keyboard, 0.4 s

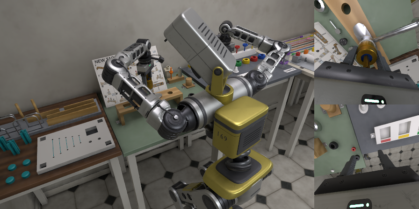R 338 554 1193, 0 100 1, 92 0 40, 65. L -97 564 1040, 0 100 0, -36 0 -93, 54. Base. Camera 1535, -5 56 83, 100 8 0

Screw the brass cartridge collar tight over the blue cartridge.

L> d1 w1 e47 x4
